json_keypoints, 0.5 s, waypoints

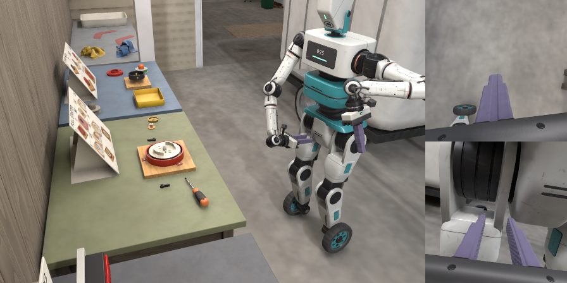R 67 -85 695, -98 0 -19, 0 100 0, 38. L 300 467 980, -6 37 -93, 99 17 0, 0. Base. Camera 1423 1316 1745, -40 -77 -50, -89 46 0
{"right": {"points": [185.1, -85.0, 718.1, 67.3, -114.4, 695.4, 67.2, -56.0, 695.6]}, "left": {"points": [307.7, 422.5, 1091.1, 310.0, 468.7, 979.9, 290.3, 465.3, 979.9]}, "base": [0.0, 0.0, 0.000]}

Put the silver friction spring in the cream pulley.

{"right": {"points": [152.1, -85.6, 711.1, 34.3, -115.0, 688.4, 34.2, -56.6, 688.7]}, "left": {"points": [307.7, 422.6, 1091.1, 310.1, 468.8, 979.9, 290.1, 465.3, 979.9]}, "base": [0.2, 0.0, 0.000]}
